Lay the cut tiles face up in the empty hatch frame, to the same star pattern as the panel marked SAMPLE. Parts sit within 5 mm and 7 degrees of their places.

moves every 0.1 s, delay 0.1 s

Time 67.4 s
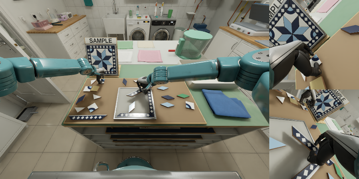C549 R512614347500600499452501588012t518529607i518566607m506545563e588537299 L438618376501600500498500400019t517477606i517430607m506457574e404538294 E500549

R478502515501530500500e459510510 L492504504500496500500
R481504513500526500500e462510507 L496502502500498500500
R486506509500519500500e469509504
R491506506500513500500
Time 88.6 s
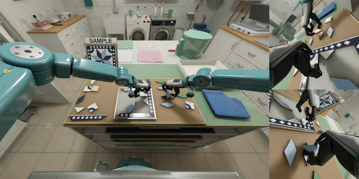C549 R556614340500600500430500571017t517525607i517569608m506545563e619535277 L513615339505600501416505445025t516481606i516426608m506456574e428537303 E500549

L490499517503468498500
L490499517503468498500
L490500517504468498500
L490500516504469499500e514510502
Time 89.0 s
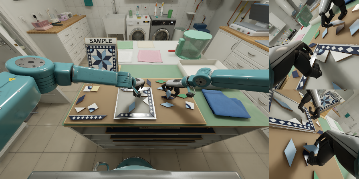C549 R556614340500600500430500571017t517525607i517569608m506545563e619535277 L508614346506600508448510415025t516481606i516426608m506456574e426545302 E500549

L491501515503471500500e517507502
L492502514503473500500e519507502
L494504510502478500500
L495506507502485500500
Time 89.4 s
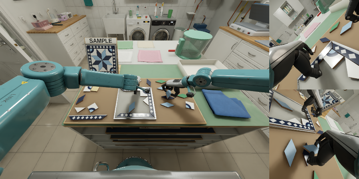C549 R556614340500600500430500571017t517525607i517569608m506545563e619535277 L504615353503599514488514402025t516481606i516426608m506456574e432549302 E500549

L497505504501491501500
L498503503501495501500
Rt501511496i502490496 L500501501
hold
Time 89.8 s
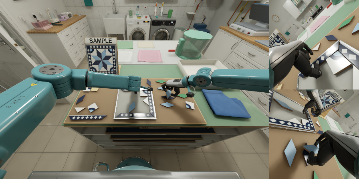C549 R556614340500600500430500571017t517525607i517569607m506545563e619535277 L503616355500599516504516401025t516481606i516426608m506456574e436551302 E500549

hold
hold
hold
L500501500t501496500i501504500
L500503499499500499500t500499500i500502500
